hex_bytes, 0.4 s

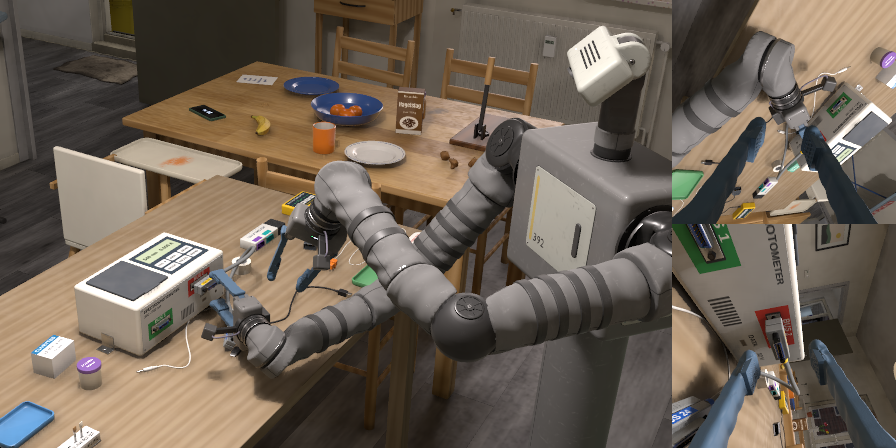R -217 978 1617, -51 -1 86, 2 -100 0, 56. L -63 825 1421, -37 87 31, -92 -39 0, 41. Camera 1871, 1 45 89, 100 -3 0

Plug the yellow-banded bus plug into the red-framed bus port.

8038BB6278078088038D37FF800800800800800AC0
